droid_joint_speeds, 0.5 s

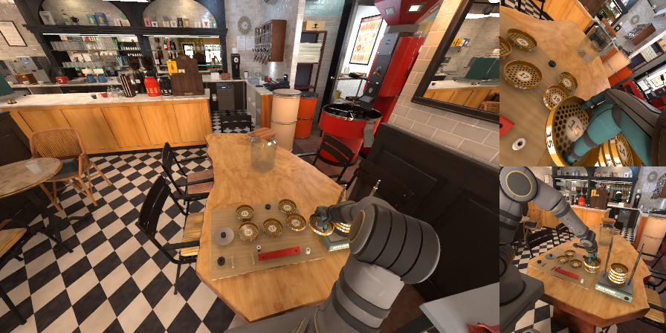R joints 56 19 14 116 50 20 -78, 434 -250 174, 1 -1 -100, 99 -16 1, 52, tips 5 -7 103, 15 79 107, 5 37 62. Torso joints 557. Base. Camera 26 140 788, 81 -17 -56, -20 -98 0

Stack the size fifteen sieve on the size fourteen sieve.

[0.26, 0.20, -0.23, -0.51, -0.21, 0.54, -0.09, 0.01, 0.000, 0.000, 0.000, 0.000, 0.000, 0.000, 0.000, 0.000, 0.000, 0.000, 0.000, 0.000, 0.000]
